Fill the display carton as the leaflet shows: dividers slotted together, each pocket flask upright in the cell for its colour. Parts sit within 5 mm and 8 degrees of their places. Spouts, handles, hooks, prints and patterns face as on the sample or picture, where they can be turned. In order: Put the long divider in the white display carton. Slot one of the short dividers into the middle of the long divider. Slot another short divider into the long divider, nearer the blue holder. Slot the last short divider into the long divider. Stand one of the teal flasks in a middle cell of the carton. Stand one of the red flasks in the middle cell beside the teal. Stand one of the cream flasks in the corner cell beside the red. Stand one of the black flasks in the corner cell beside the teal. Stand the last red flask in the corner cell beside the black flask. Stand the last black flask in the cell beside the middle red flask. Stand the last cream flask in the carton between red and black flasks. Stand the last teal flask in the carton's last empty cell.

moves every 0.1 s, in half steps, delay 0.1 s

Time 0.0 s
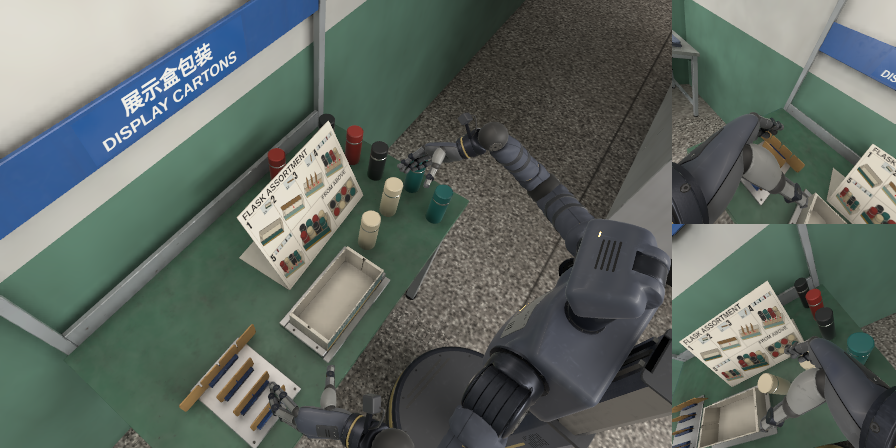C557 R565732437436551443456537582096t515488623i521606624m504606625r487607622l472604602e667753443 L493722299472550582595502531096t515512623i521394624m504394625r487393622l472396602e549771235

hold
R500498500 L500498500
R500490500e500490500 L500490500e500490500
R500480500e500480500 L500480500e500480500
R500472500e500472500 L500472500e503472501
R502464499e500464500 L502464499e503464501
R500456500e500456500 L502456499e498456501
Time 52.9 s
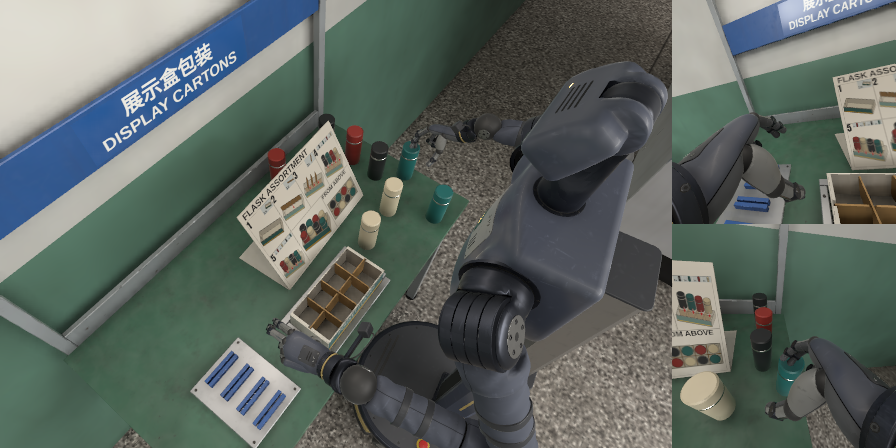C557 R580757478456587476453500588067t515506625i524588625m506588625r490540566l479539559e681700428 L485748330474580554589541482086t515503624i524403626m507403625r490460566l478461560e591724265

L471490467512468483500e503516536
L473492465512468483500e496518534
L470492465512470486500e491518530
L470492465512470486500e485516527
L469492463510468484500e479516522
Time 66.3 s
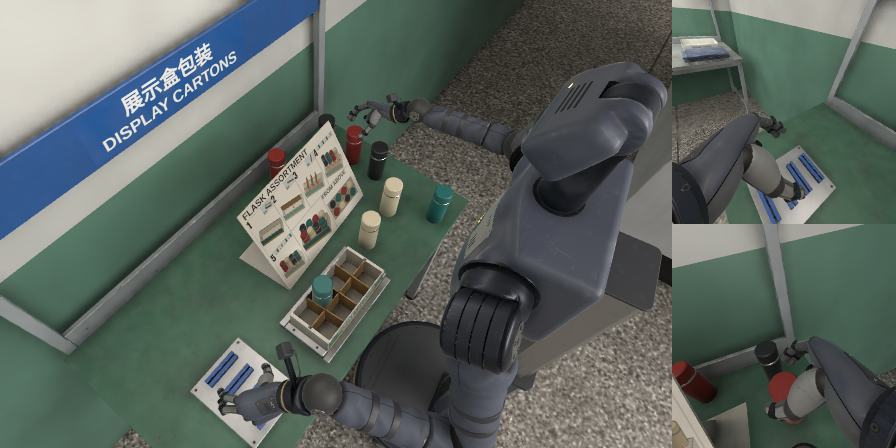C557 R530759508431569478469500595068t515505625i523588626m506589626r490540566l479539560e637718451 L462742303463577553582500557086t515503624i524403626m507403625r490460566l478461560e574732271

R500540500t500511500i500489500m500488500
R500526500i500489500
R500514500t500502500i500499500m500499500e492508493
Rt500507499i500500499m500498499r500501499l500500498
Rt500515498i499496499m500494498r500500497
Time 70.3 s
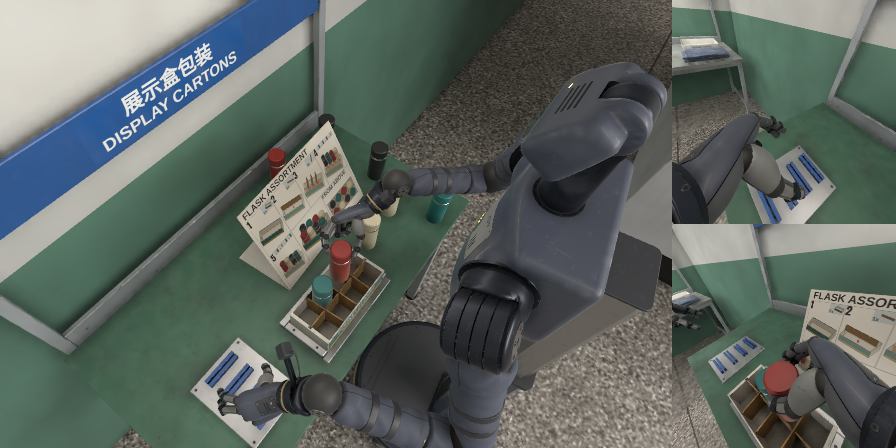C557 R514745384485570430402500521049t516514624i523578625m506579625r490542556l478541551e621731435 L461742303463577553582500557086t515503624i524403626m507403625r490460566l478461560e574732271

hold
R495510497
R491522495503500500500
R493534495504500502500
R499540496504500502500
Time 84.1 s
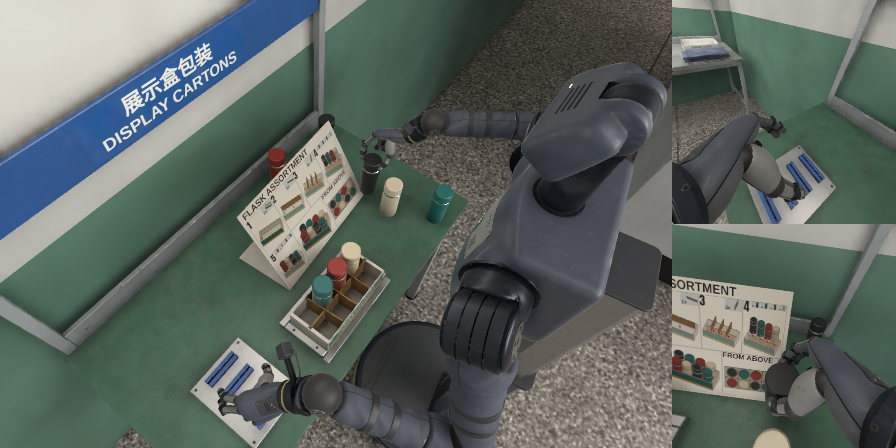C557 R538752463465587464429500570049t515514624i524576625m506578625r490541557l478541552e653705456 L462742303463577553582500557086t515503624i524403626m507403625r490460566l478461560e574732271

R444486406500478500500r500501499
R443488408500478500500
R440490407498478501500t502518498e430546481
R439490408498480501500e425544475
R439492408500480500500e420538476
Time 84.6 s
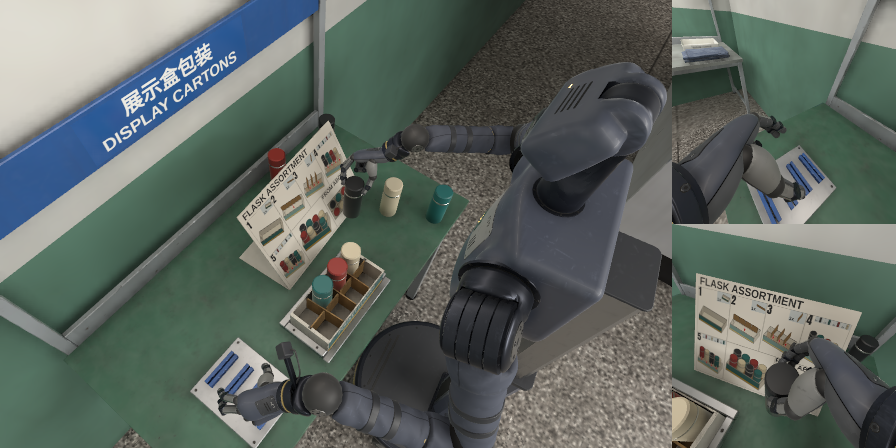C557 R523749437473587458416500554049t515513624i524577625m506578625r490543556l478542551e637717453 L462742303463577553582500557086t515503624i524403626m507403625r490460566l478461560e574732271

R440492410500478500500e417532476
R440492410500478500500t501517498i499492499m500491498
R439490408498478501500
R439490408498480501500m500492498
R441490409500480500500e415514463
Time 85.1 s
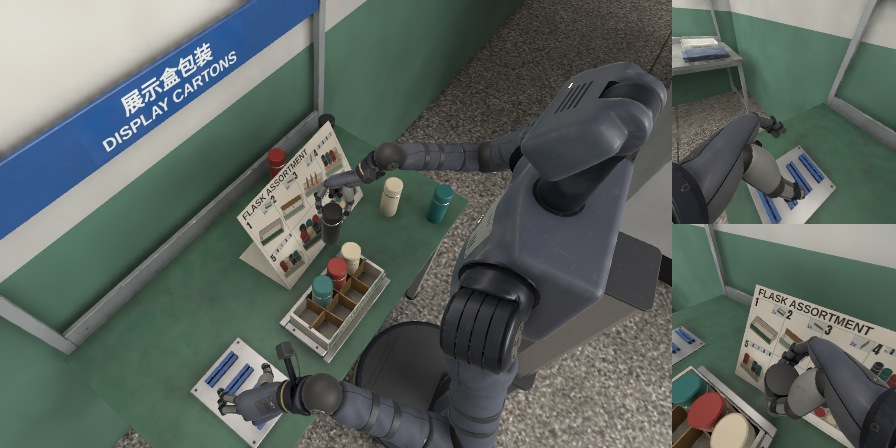C557 R507747412482587453407500536049t515513625i523576625m506578625r490543556l478542550e614725446 L461742303463577553582500557086t515503624i524403626m507403625r490460566l478461560e574732271

R443490408500480500500e416510457
R442490406500480500500e417504458
R446490405500480500500e418498457
R449490403498478501500e420488469
R461490398498478501500e421470490
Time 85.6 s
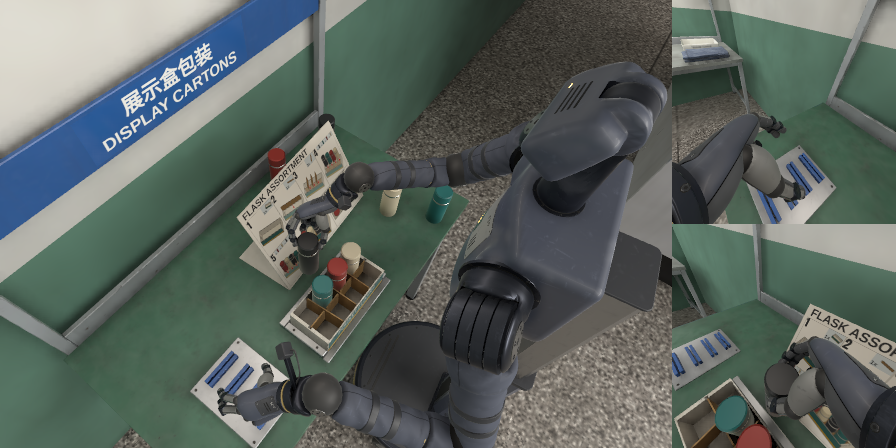C557 R491745387492587451402501518049t515513625i523576626m506578625r490543556l478542550e591727435 L461742303463577553582500557086t515503624i524403626m507403625r490460566l478461560e574732271

R478492398501480502500e427458507
R506494404501482502500e448468502
R527496415498482501500
R537496440497488500500
R534498466500494500500
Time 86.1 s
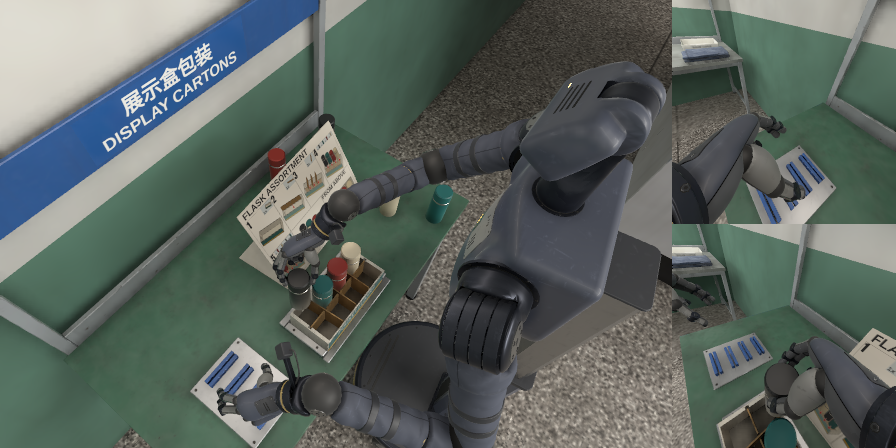C557 R488743361500587450400500499049t515513625i523576626m506578625r490543556l478542550e576720433 L461742303464577553582500557086t515503624i524403626m507403625r490460566l478461560e574732271

R520502487500496500500
R508508497
hold
hold
hold
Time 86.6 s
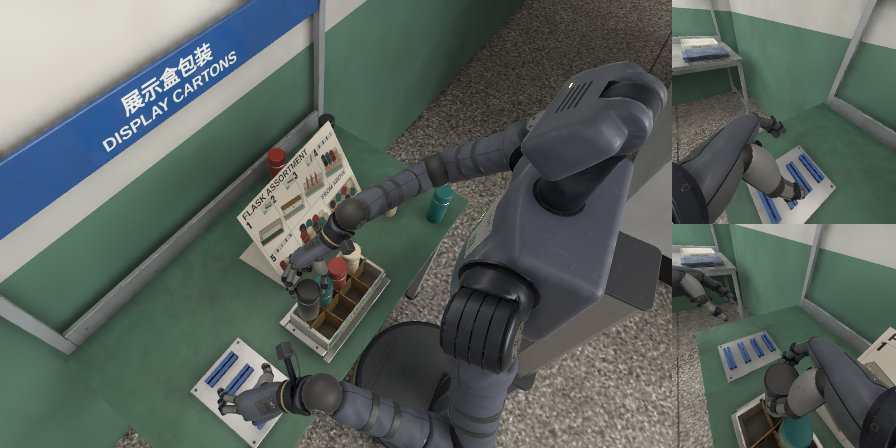C557 R493744356502587450400500495049t515513625i523576626m506578625r490543556l478542550e577721432 L461742303464577553582500557086t515503624i524403626m507403625r490460566l478461560e574732271

R499510506
R499522508503500500500
R501534504
R502540499501500502500
R502552499
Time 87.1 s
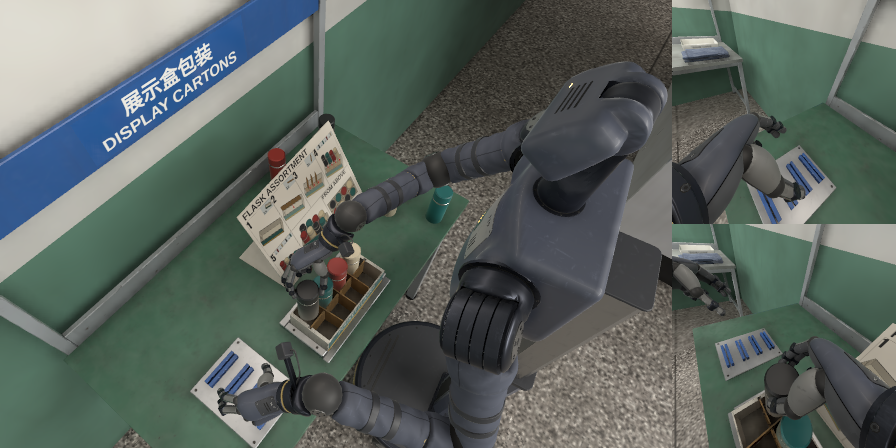C557 R493749357502587451400500495049t515513625i523576626m506578625r490543556l478542550e578722432 L461742303464577553582500557086t515503624i524403626m507403625r490460566l478461560e574732271

R500558500e517516486
R501558502
R501550502
R500536500
R500522500t500516498
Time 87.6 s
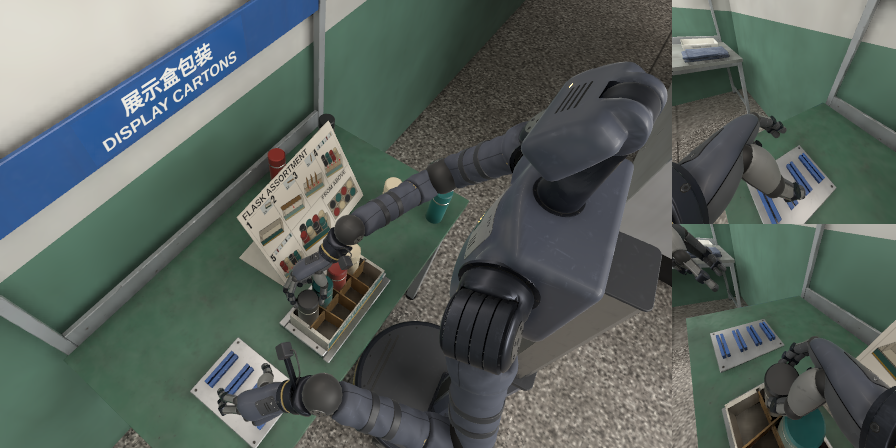C557 R493763357502587451400500495049t515513625i523576626m506578625r490543556l478542550e582725430 L461742303464577553582500557086t515503624i524403626m507403625r490460566l478461560e574732271

R500508500
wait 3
Rt500509499i500496499m500496499
R500500500t499500500i499500500m500499500
Rt500499500i500502500m500501500
Rt500497500i500503500m500503500
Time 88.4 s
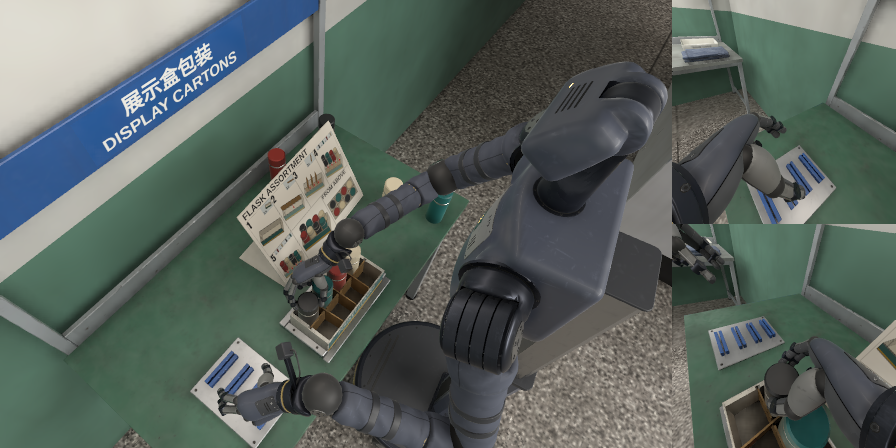C557 R493766357502587451400499495052t515511625i523578625m506579625r490543556l478542550e582726429 L462742303463577553582500557086t515503624i524403626m507403625r490460566l478461560e574732271

Rt500497500i500504500m500504500
R500498500t500494500i500507500m500507500r500499502l500499501
R500490500t500497500m500505500r500497503l501498505
R500478500t500499500r500498506l500499504
R500462500t500501500r500499504l501498504
R500454500l500499504
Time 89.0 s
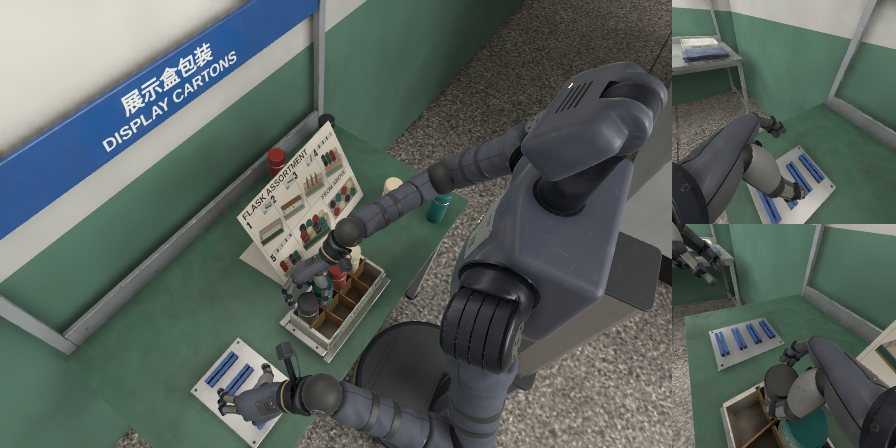C557 R493764357502587451400499495064t515507625i523585625m506586625r490540560l478540554e582725430 L461742303463577553582500557086t515503624i524403626m507403625r490460566l478461560e574732271

R500460500r500500502l501499504
R501472502r500500502l500500503
R501484502r500500502
Rr500500502
Rr500500502
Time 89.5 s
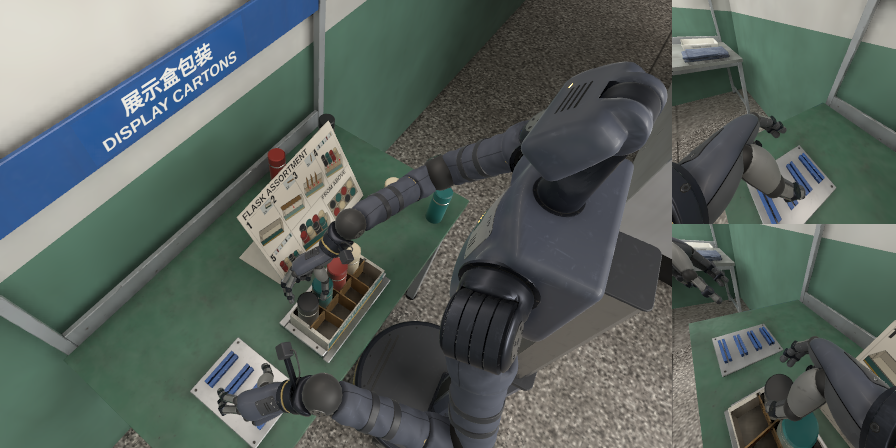C557 R493755357502587451400499495063t515507625i523585625m506586625r490540564l478539559e580723432 L461742303463577553582500557086t515503624i524403626m507403625r490460566l478461560e574732271

hold
hold
Rt500498500i500504500m500495498
Rt500492501i497510501m499481490
Rt500486500i494516500m499463470
Rt500484498i494515498m500466456
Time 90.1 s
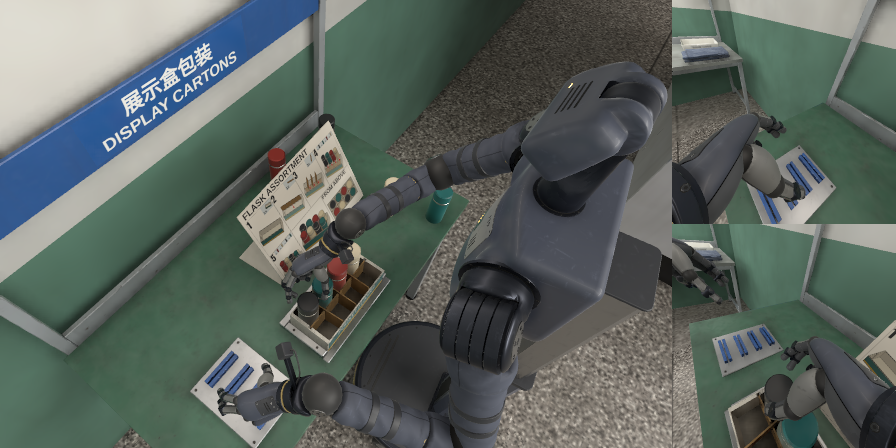C557 R493755357502587451400499495066t515502625i522594626m505571618r490540566l478539559e580723432 L461742303463577553582500557086t515503624i524403626m507403625r490460566l478461560e574732271

Rt500489498i495509498m501481463
hold
Rm501499494
Rm500500498
R498498501t500503501i500496501
R495492514503502500500t500511501i500488501m500500499
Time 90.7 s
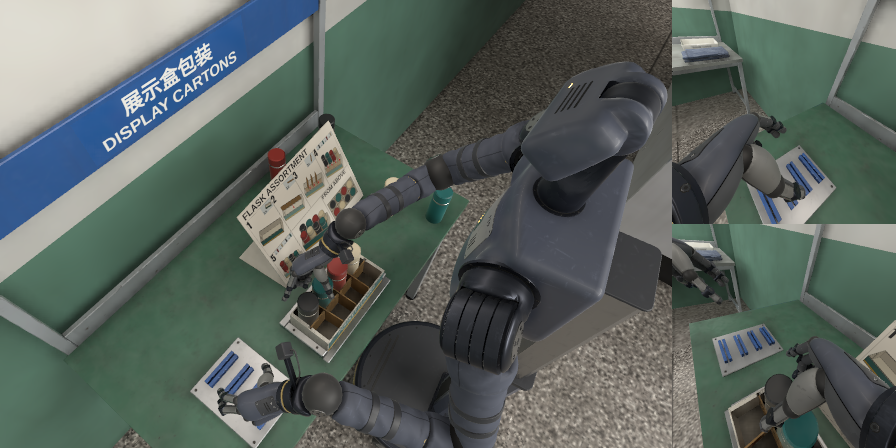C557 R493755357502587451400499495071t515488623i516604624m506544575r490540566l478539559e580723432 L461742303463577553582500557086t515503624i524403626m507403625r490460566l478461560e574732271

R492482532503504500500t500511501i500488500
R486468557502506499500t500512500e501488527
R481458576503508498500t500503500i500501500
R478452588506512498500t500512500i500491500m500500498r500500499l501500499
R475448591506514498500t500503500i500496500m500499500r500500501l501500500
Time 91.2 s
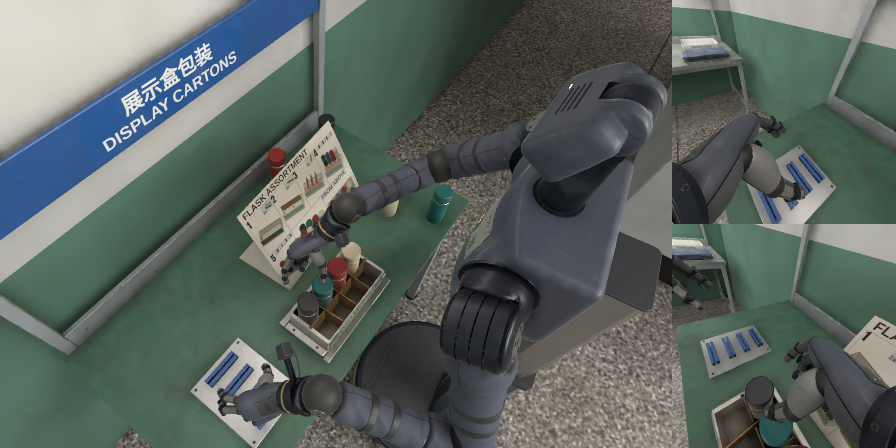C557 R490749368500588453400500500050t515502624i516591625m506544574r490540566l478539559e580720437 L462742303464577553582500557086t515503624i524403626m507403625r490460566l478461560e574732271

R474448594506516498500t500509500i500490500m500500499r500500499l500500499
R473450595506516498500t500498500i500504500m500500501r500500501l500500501
R473452595508516497500
R471454596508518497500e491468527
R470458597508520497500
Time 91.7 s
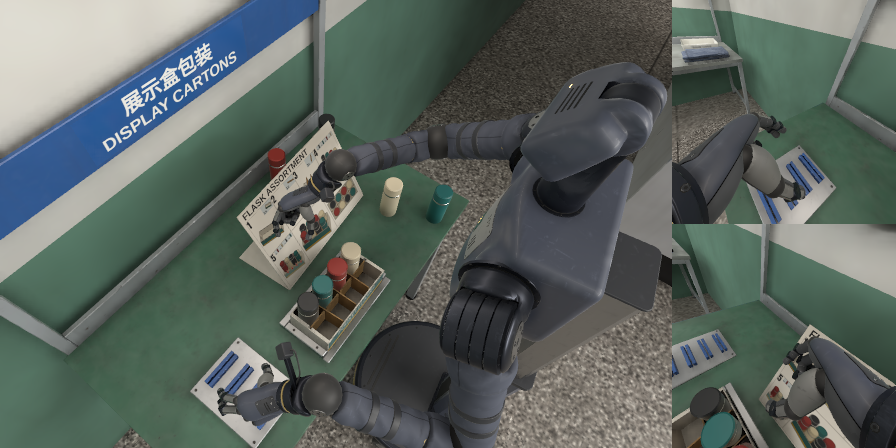C557 R483735394496591459401502514043t515507625i516587626m506543574r490540566l479539560e578711449 L461742303463577553582500557086t515503624i524403626m507403625r490460566l478461560e574732271

R470462597508520497500
R468468599509520498500
R465474598509520498500
R464478600509520495500
R462486601509520495500e481472508
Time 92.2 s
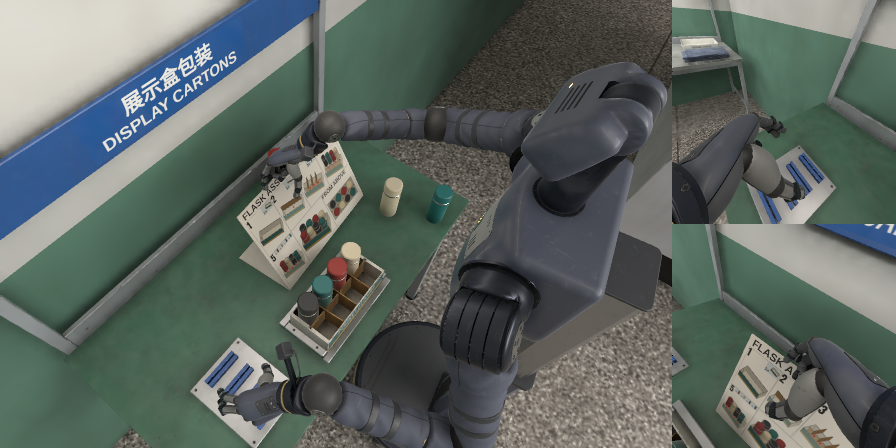C557 R474726420491594466405503532045t515506625i516588626m506544574r490540566l479539560e575702455 L462742303463577553582500557086t515503624i524403626m507403625r490460566l478461560e574732271

R463496602509520498500e482478504
R465506601509520498500e483480501
R470518602510522497500
R475532598510522497500
R484550594509520498500
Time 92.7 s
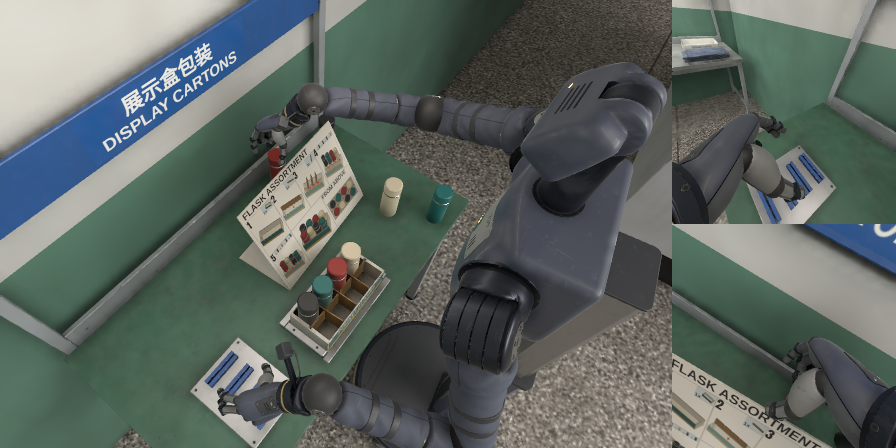C557 R465726449489596476413503550045t515506625i516588626m506544574r490540566l479539560e570695457 L461742303463577553582500557086t515503624i524403626m507403625r490460566l478461560e574732271

R493564585509518498500
R502578577509516498500
R507584568506514498500
R513588559504512499500
R512582551504510499500
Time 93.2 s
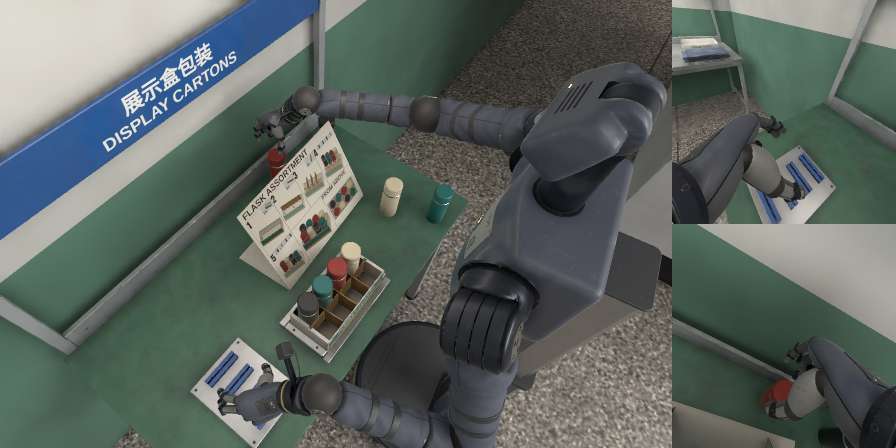C557 R463744472489598484423502563045t515506625i516588626m506544574r490540566l479539560e568695455 L461742303463577553582500557086t515503624i524403626m507403625r490460566l478461560e574732271

R511564540504506499500
R507540525503504500500
R506520511
hold
hold
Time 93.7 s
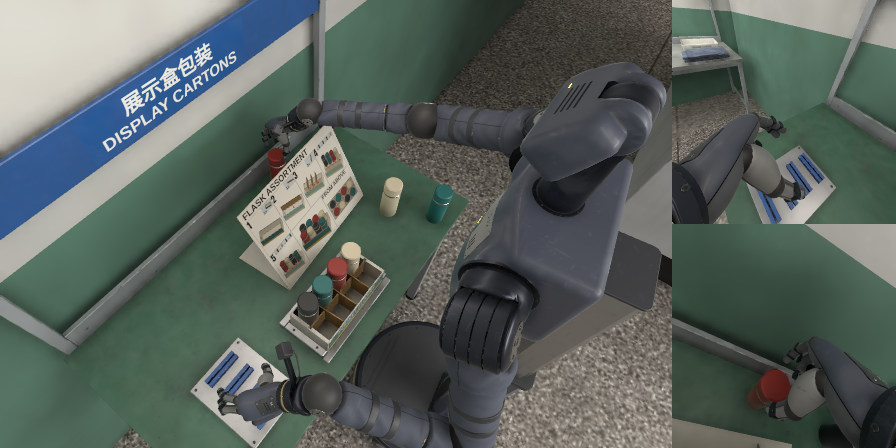C557 R465758481488598487426500567045t515506625i516588626m506544574r490540566l479539560e567697452 L461742303464577553582500557086t515503624i524403626m507403625r490460566l478461560e574732271

hold
R500502500503498498500
R499504498505496496500
R498506497508492494500
R499510498511490491500
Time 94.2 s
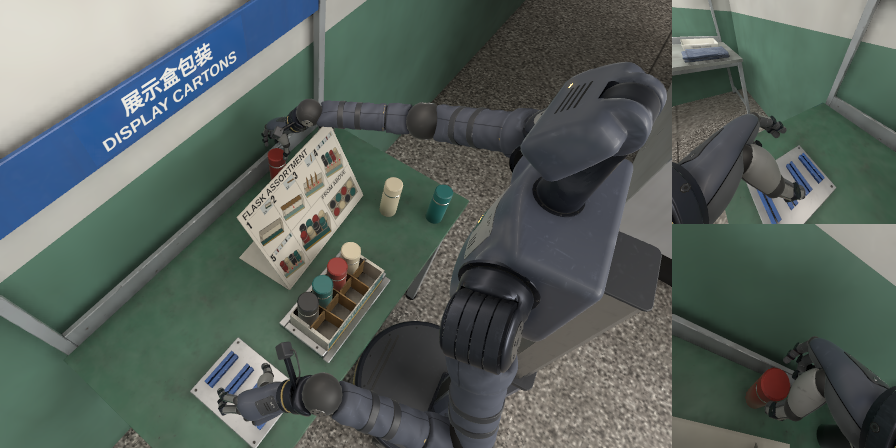C557 R466759481490599489425500566045t515506625i516588626m506544574r490540566l479539560e566697452 L461742303463577553582500557086t515503624i524403626m507403625r490460566l478461560e574732271

R499516498511490491500
R499522498508492494500t500503500i500496500
R500524500505496496500t500511500i500489500
R500524500i500489500
R500516500t500504500i500496500
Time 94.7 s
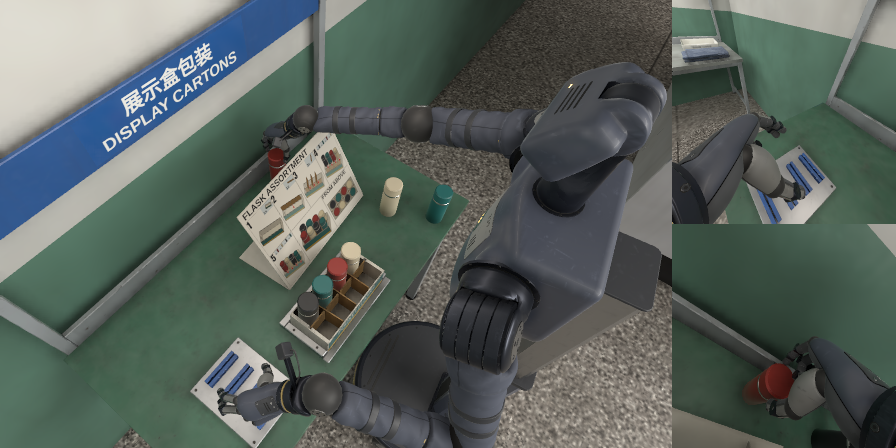C557 R466764481497600496420500560035t515512625i516581626m506544574r490540566l479539560e562696448 L461742303463577553582500557086t515503624i524403626m507403625r490460566l478461560e574732271

Rt501516498i501483498m500500498r500501498l500500498
Rt502533492i503467492m500500497r500500497
Rt504543486i505459485m500500497r500500497l501500497
Rt504539488i505462487m500500497r500500497
R501498502t503537489i505463488m500500497r500500497l501501497
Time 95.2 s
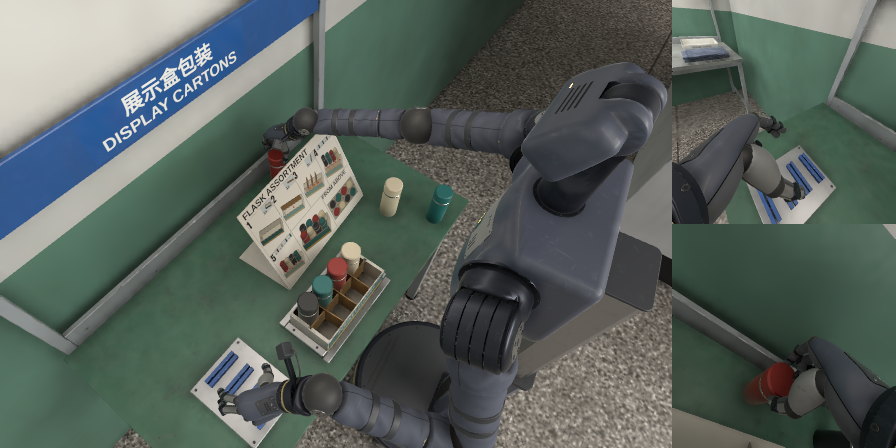C557 R466766481497600496420500561031t515515625i514578625m506544571r490540563l479539557e562696447 L462742303463577553582500557086t515503624i524403626m507403625r490460566l478461560e574732271

R500484500t502530492i503469492m500500497r500500497
R499466498500498500500t502524495i500475495m500500497r500500497l500500498
R497436490500492500500t502518497i502482497m500500497r500500497l500500498
R497412480500488500500t502514498i501486498m500500497l500500498
R495398471500486500500t502511499i501489499m500500497r500501498l500501498
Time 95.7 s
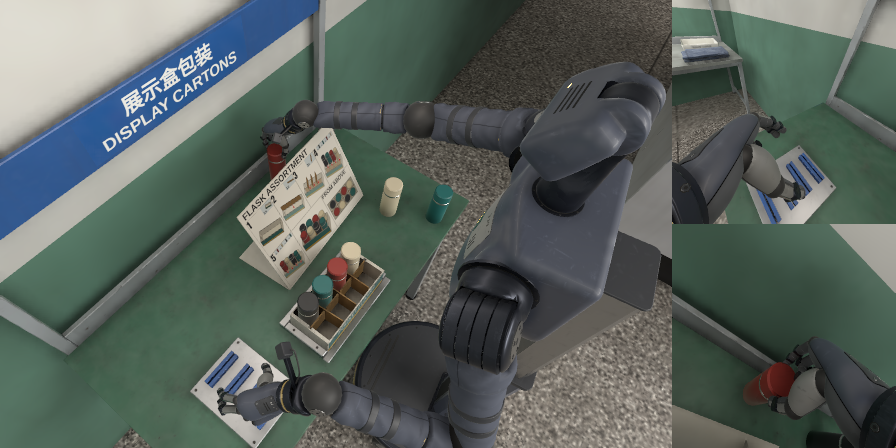C557 R465756479497600496418500558032t515514624i515579626m506544566r490540559l479540553e564695451 L461742303464577553582500557086t515503624i524403626m507403625r490460566l478461560e574732271

R493396465498488501500t501509499i501491499
R492396463498488501500t500514498i501488498m500501498l500501499
R493398462499486498500t501520497i502482497r499501499l500501499
R493398462499484498500t501525495i502476495
R492400458500484500500t502526495i503475495r500501499
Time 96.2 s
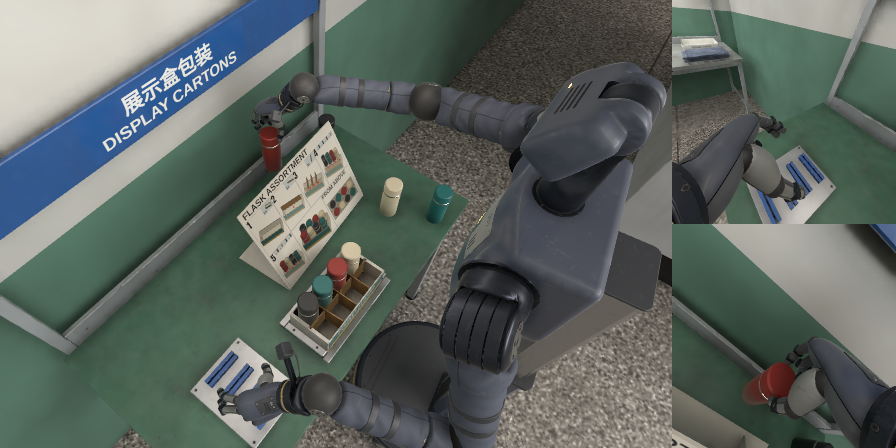C557 R463729470497600496412500547032t515514624i515579625m506545563r490541557l478541551e567687459 L461742303464577553582500557086t515503624i524403626m507403625r490460566l478461560e574732271

R495400455500484500500r500502499
R500402452500484500500t502524495i503476495e487468503
R505406445500482500500t501523496i502477496
R509414437499480498500
R517422428499480498500t502522496i502478496
